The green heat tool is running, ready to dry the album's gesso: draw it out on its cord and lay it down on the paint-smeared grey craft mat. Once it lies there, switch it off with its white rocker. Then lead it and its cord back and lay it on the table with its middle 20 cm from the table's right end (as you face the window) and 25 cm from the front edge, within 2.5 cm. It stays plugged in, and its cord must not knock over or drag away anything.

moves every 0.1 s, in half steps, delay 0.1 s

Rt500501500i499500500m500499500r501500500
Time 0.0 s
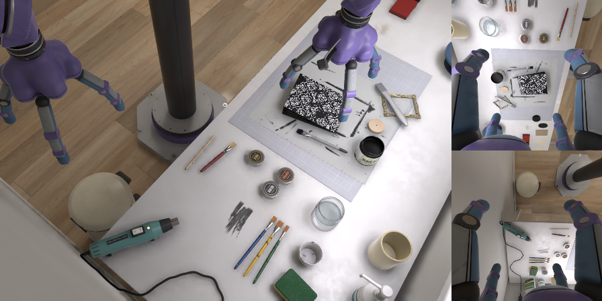C561 R420667365500600500599500517196t500390679i609500679m500609679r391500679 L565679402500600500401500483196t500610679i610500679m500390679r390500679

R508510494500500498500t500512500i488500500m500488500r512500500 L512496503
R520524486500498492500 L527488506
R534540477499496485500t500510499i489500499m500489499r511500499 L546478513500498498500
R544554469501496480500t500506499i490500499m500490499r510500499 L560468518
R554562463498496475500t500505500i489500500m500489500r511500500 L571462521500498498500
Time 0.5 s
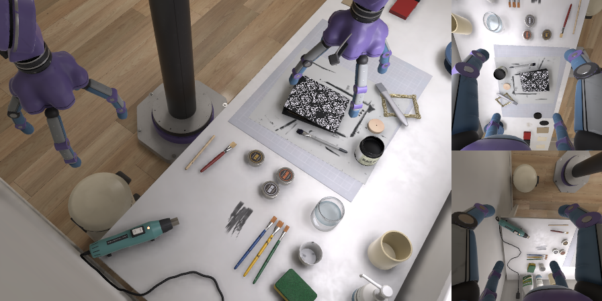C561 R426675361509600501598491519169t500405679i593500679m500593679r407500679 L573675404501600500402501482196t500610679i610500679m500390679r390500679

R562568461495496470500t500505500i488500500m500488500r512500500 L581458525
R564568461489496467500t500507500i487500500m500487500r513500500 L582452529498496500500
R560566461488498464500t500508500i488500500m500488500r512500500 L581448533
R554560461486502464500t500509500i488500500m500488500r512500500 L578450534498496500500
R548554462484504463500t500509500i488500500m500488500r512500500 L576450536
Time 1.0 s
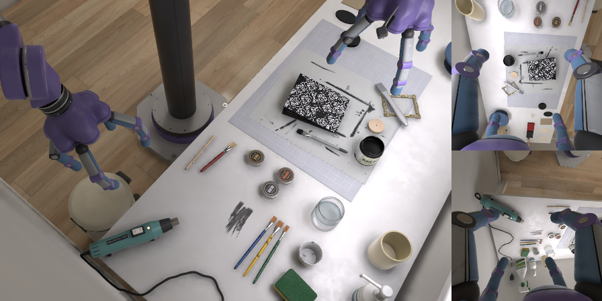C561 R443692351537593495591466523139t500416679i575500679m500575679r425500679 L594663412502600499402501480196t500610679i610500679m500390679r390500679

R537548463479506464500t500509500i488500500m500488500r512500500 L570452537498498500500
R527544463477508466500t500510500i488500500m500488500r512500500 L562454535496496499500
R516540465477512468500t500510500i488500500m500488500r512500500 L552460531
R508536467476514470500t500511500i495500500m500495500r505500500 L545466527498498500500
R499534469476518472500t500512500i495500500m500495500r505500500 L538470523
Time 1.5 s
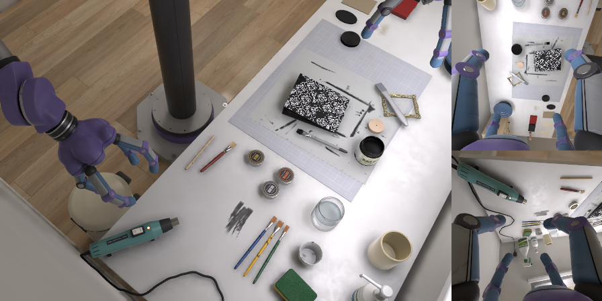C561 R451702341560576475580445525106t500432679i558500679m500558679r442500679 L610652421502600497403501477196t500610679i610500679m500390679r390500679

R492534473475520476500t500512500i496500500m500496500r504500500 L528476519498498500500
R483534478476522480500t500501500i498500500m500498500r502500500 L518484512
R477534484475524482500t500505499i488500498m500488498r512500498
R479530493477524482500t500505500i499500500m500499500r501500500 L501498502
R483526502482522488500t500509499i491500498m500490498r510500498
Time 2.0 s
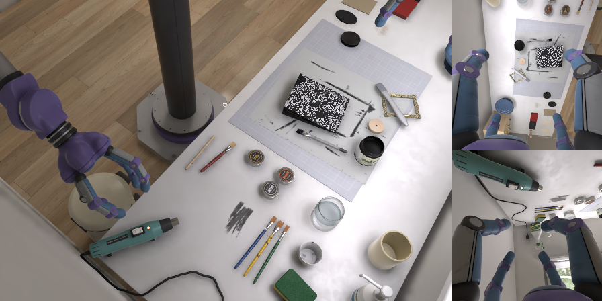C561 R446710335565557449574436522086t500444678i550500678m500550678r450500678 L614648424502600496403501477196t500610679i610500679m500390679r390500679

R486524507487518493500t500502501i504500501m500504501r496500501 L502500500
R487526511489518495500
R490528524489522495500
R498530536489526495500
R514528546493524496500
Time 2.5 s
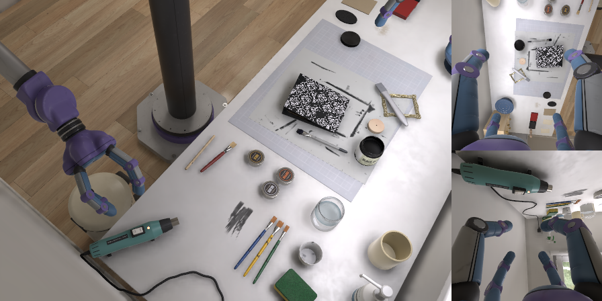C561 R443717339556548433574434515087t500446679i553500679m500553679r447500679 L614648424502600496403501477196t500610679i610500679m500390679r390500679

R528524549494520499500
R548522558498516500500
R557520564502516500500
R556516560507516504500
R556512550510512509500
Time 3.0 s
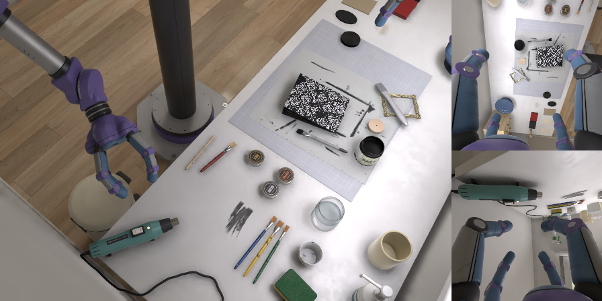C561 R452722352546548425575434504088t500446679i553500679m500553679r447500679 L614648424502600496403501477196t500610679i610500679m500390679r390500679

R560508543514506511500
R565508538517502514500
R575508530523498518500
R578510518527492518500
R574512501528486521500
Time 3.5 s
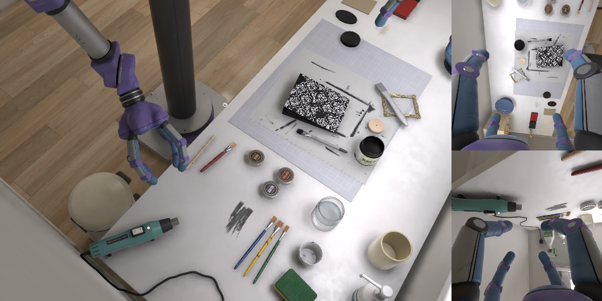C561 R469725361539564434583445495088t500446679i553500679m500553679r447500679 L614648424502600497403501477196t500610679i610500679m500390679r390500679

R562518481530486521500
R546522461529490525500
R533526446525498533500
R514528431524508540500
R494528421524516547500
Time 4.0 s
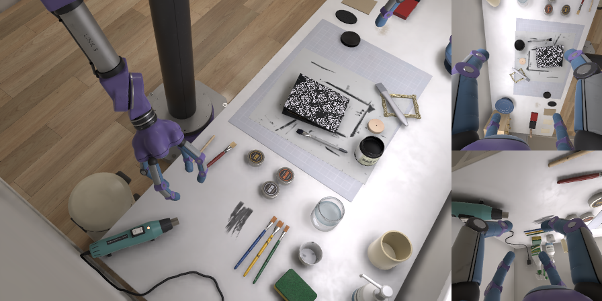C561 R475730352541582460588454496088t500446679i553500679m500553679r447500679 L614648424502600496403501477196t500610679i610500679m500390679r390500679

R479526415525522551500
R469522413527526551500
R464518414532526548500
R459512421534524549500
R451506435534522549500
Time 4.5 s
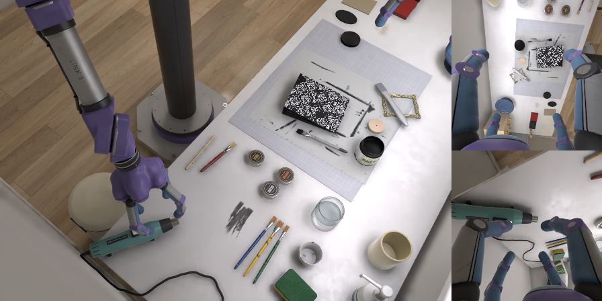C561 R458733332522595476593473476088t500446679i553500679m500553679r447500679 L614648424502600496403501477196t500610679i610500679m500390679r390500679

R451502448535518545500
R456504459534516539500
R464506471533512534500
R470514479533508528500
R478530479534506520500
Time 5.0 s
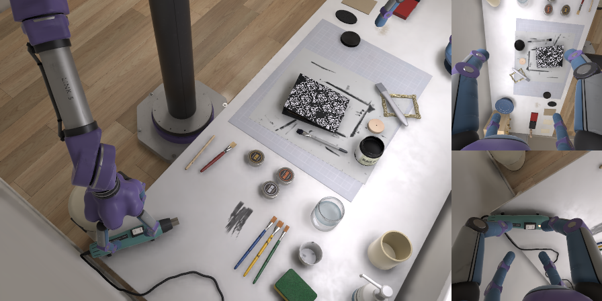C561 R444732327505599490593491463088t500446679i553500679m500553679r447500679 L614648424502600496403501477196t500610679i610500679m500390679r390500679

R480548479537506517500
R487552476539502511500
R496550472
hold
R494550472
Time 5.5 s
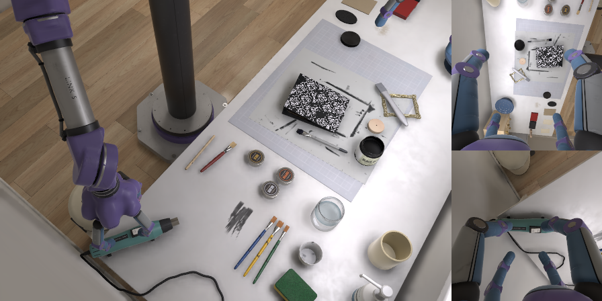C561 R441733327500599490592496461088t500446679i553500679m500553679r447500679 L614648424502600496403501477196t500610679i610500679m500390679r390500679

hold
R500500500500500500500
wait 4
R508474500500500490500
R522452503503500480500
R534446514506498473500
R540456532511494472500
R540460540512492468500
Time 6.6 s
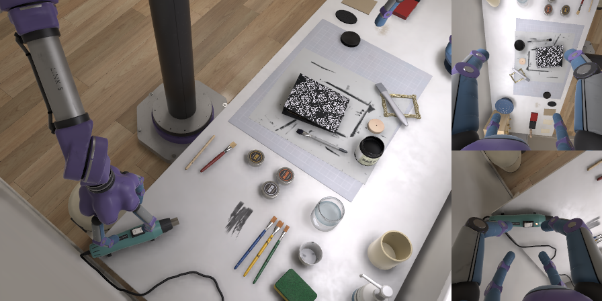C561 R445725329512599492591486462088t500446679i553500679m500553679r447500679 L614648424502600496403501477196t500610679i610500679m500390679r390500679

R539460546510490463500
R534462547511490461500
R532462548511490461500
R530466550509492461500
R525470551507492461500
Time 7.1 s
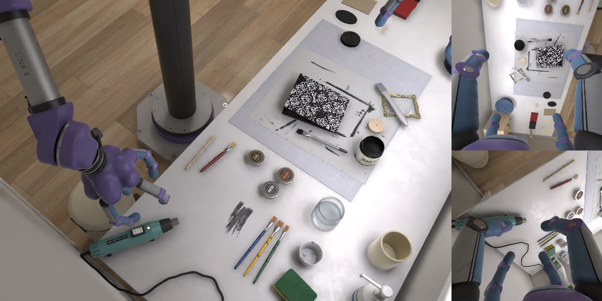C561 R456714341541591502586462466088t500446679i553500679m500553679r447500679 L614648424502600496403501477196t500610679i610500679m500390679r390500679

R519474550507492461500
R513478550505492460500
R509482551505494460500
R506486553503494460500
R502490554503496460500
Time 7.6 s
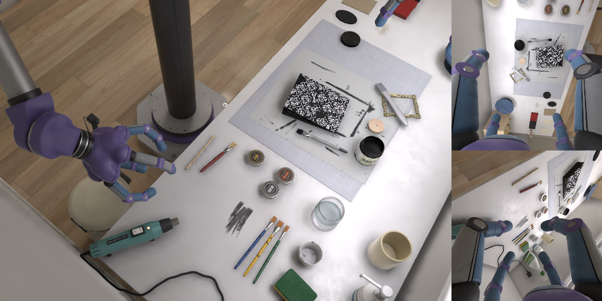C561 R462707355572569510568434469088t500446679i553500679m500553679r447500679 L614648424502600496403501477196t500610679i610500679m500390679r390500679

R495496556503498460500
R489500557501500459500
R487506558501502459500
R482512560499504461500
R475516562498506463500
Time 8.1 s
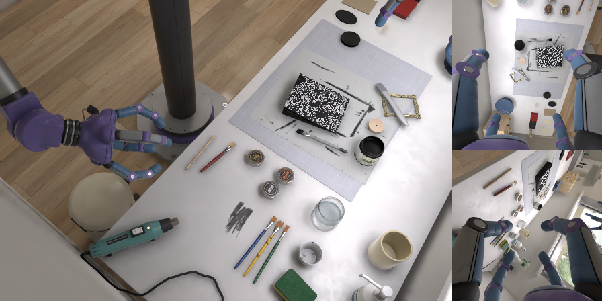C561 R461705370591540511541414469088t500446679i553500679m500553679r447500679 L614648424502600496403501477196t500610679i610500679m500390679r390500679

R470520567498508465500
R470524569498510465500
R469524565497512469500
R470522557495516470500
R474516549492518473500
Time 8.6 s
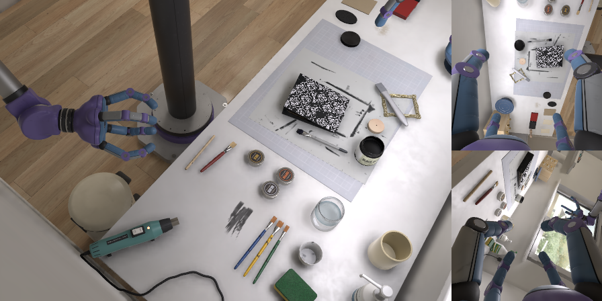C561 R454710386600510501510405469088t500446679i553500679m500553679r447500679 L614648424502600496403501477196t500610679i610500679m500390679r390500679

R480512541491522477500
R487510530490524481500
R491510522487528485500
R497508512486530489500
R506510499485532493500
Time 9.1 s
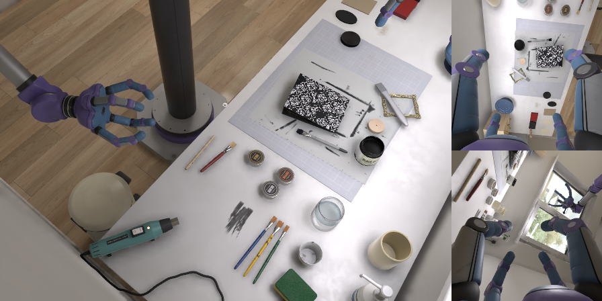C561 R449712394598491482487403478088t500446679i553500679m500553679r447500679 L614648424502600496403501477196t500610679i610500679m500390679r390500679

R517510490486534497500
R528510478488536499500
R544510461493536504500
R557510448496534509500
R571506440501530513500
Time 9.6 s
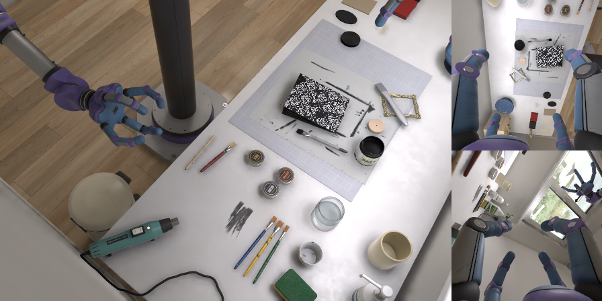C561 R456714387586484451480402497088t500446679i553500679m500553679r447500679 L614648424502600496403501477196t500610679i610500679m500390679r390500679

R580504436507526516500
R587498436513520515500
R591494437517514516500
R594488442519508517500
R595486446519504517500
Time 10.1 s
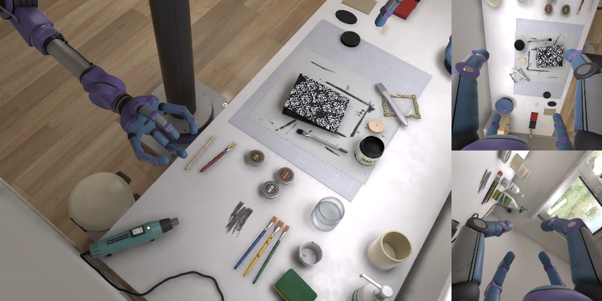C561 R478714371576498435491401492088t500446679i553500679m500553679r447500679 L614648424502600496403501477196t500610679i610500679m500390679r390500679

R596486450520500519500
R595486454522498521500
R589486459521496523500
R584488464519492525500
R574494466518490529500
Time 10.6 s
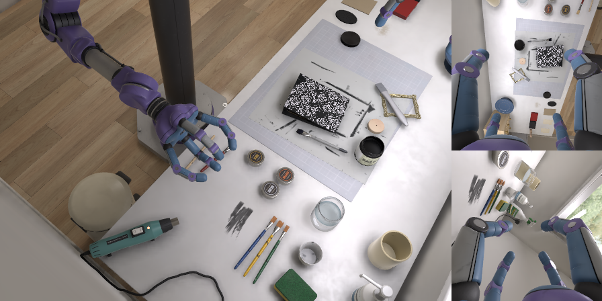C561 R503711360575522438509403476088t500446679i553500679m500553679r447500679 L614648424502600497403501477196t500610679i610500679m500390679r390500679

R565498468517488533500
R550504469517486535500
R536510469515486534500
R518516467514488536500
R502520466512488536500
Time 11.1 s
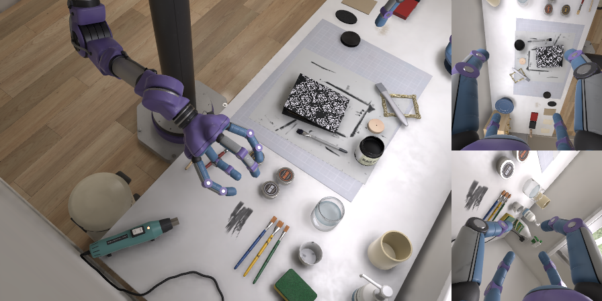C561 R516713352571551451539414466088t500446679i553500679m500553679r447500679 L614648424502600496403501477196t500610679i610500679m500390679r390500679

R486524462512490536500
R473528459512490538500
R457530455512492538500
R443534452512492538500
R427536450514494536500
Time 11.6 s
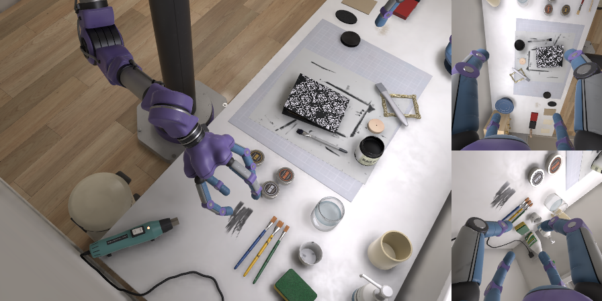C561 R509721341554576464567435463088t500446679i553500679m500553679r447500679 L614648424502600496403501477196t500610679i610500679m500390679r390500679

R417534450515496534500
R408530454515498532500
R405526460515498532500
R402522463516498530500
R399518466516496528500
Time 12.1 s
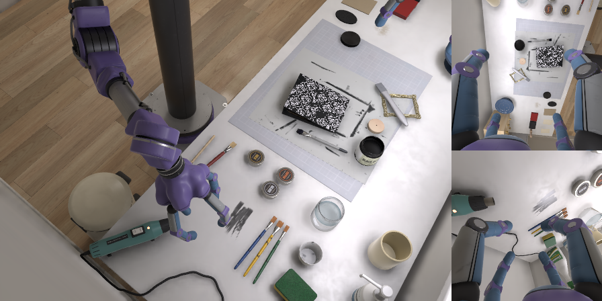C561 R485730330530593477584463460088t500446679i553500679m500553679r447500679 L614648424502600496403501477196t500610679i610500679m500390679r390500679

R400512473516496526500
R405508478517498524500
R413506484515498522500
R422506490514498518500
R436506493513498513500
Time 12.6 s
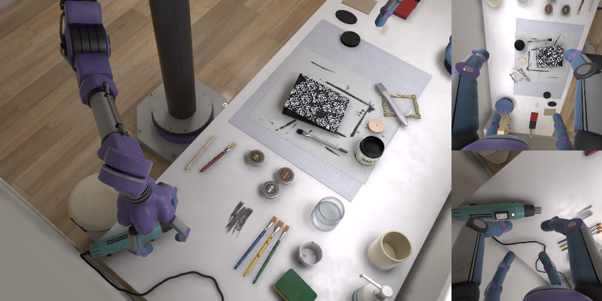C561 R460733324510599492590487459088t500446679i553500679m500553679r447500679 L614648424502600496403501477196t500610679i610500679m500390679r390500679

R449504497512498511500
R473502500506500508500
R492500500
hold
hold
